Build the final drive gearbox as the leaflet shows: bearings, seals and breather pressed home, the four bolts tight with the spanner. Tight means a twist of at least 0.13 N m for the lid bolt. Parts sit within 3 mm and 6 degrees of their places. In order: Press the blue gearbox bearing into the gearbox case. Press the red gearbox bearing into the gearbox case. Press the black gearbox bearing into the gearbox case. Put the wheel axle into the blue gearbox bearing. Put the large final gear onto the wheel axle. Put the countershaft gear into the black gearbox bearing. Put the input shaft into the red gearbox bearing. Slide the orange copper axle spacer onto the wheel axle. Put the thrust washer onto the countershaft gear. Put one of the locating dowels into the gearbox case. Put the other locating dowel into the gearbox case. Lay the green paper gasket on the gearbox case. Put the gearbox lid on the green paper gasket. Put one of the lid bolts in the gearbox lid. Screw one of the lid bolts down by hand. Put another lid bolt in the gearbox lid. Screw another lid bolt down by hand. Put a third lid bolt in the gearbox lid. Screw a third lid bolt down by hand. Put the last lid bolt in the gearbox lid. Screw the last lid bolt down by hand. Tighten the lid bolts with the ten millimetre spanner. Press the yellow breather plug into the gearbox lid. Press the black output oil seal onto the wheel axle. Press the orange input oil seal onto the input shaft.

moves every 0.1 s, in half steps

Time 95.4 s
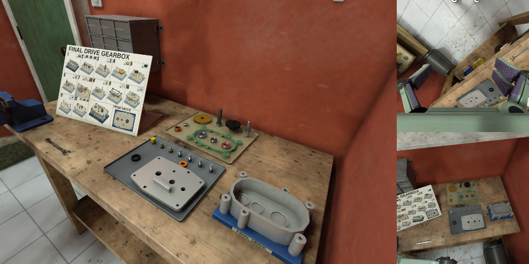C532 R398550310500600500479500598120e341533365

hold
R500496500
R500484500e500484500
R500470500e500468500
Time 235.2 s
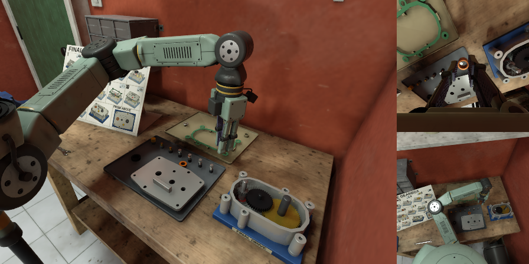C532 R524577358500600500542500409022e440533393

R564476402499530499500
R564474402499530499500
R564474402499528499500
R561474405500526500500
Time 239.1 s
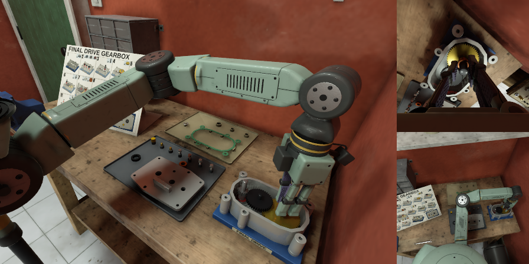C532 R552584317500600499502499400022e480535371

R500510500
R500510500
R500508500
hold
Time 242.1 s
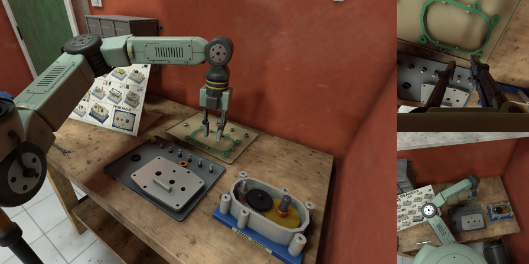C532 R516584386500600499596500471031e426531394

R441508606500466500500
R440508608500470500500
R443510605501474501500
R446510599501478501500e463514502
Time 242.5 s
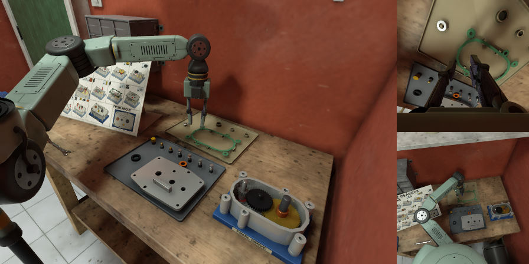C532 R503586409500600499600500494031e414533395

R450514587501482501500e469518502
R459520570503486500500
R477524542503492500500
R490524521500496500500
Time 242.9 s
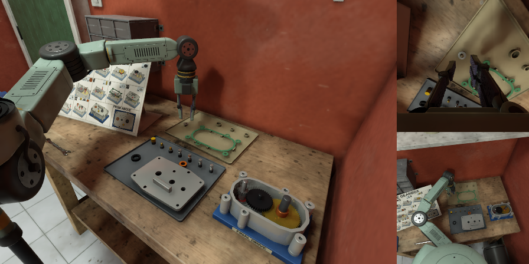C532 R494590424500600500600500505031e408536396

R497516506500498500500
hold
R500500500
hold
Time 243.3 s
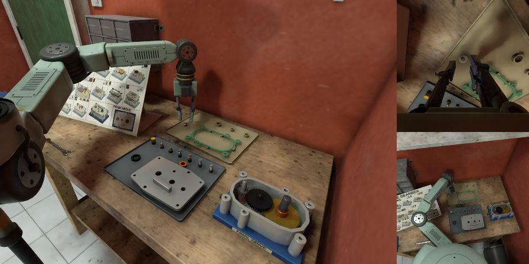C532 R493592425500600499600500506031e408537396

hold
hold
R503512503
R501526507501500501500
R500528506
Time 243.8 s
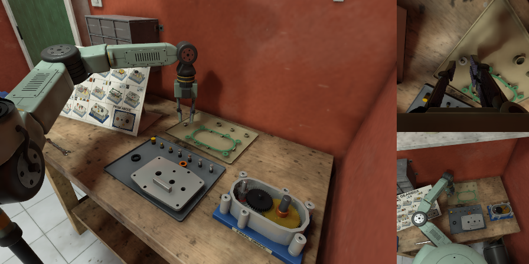C532 R493595426500600500600500506031e408539396

R501522501
R500512500
hold
hold
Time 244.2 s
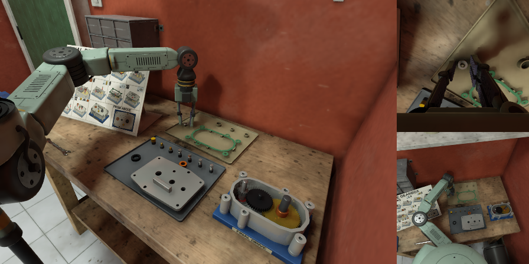C532 R493598426499600500600501506031e409540396

hold
R500500500500500500479
hold
hold
hold
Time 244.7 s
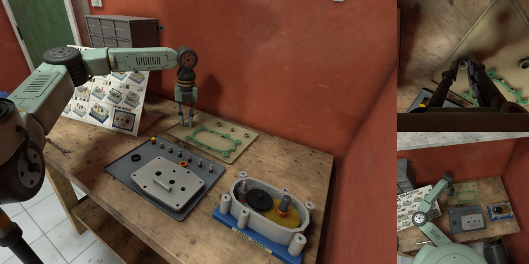C532 R493598426499600500600501506020e408540396

hold
hold
hold
hold
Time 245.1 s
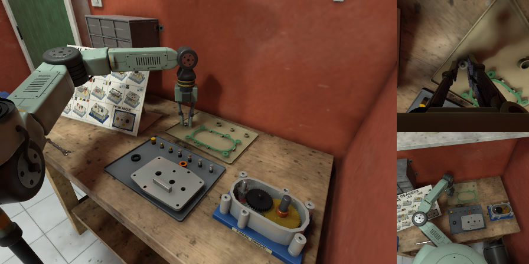C532 R493598426499600500600501506019e408540396

hold
hold
R500480500
R503462494
R510460473500504500500
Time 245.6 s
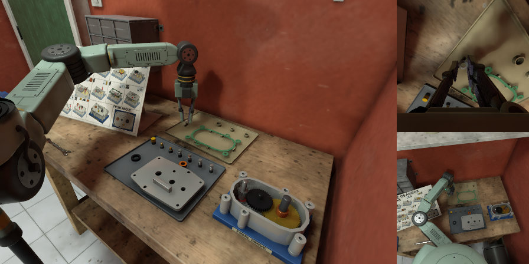C532 R494592425500600500600500506019e409538396

R522466448500508500500
R535474421500512500500
R544480402500514500500
R549486395499516499500
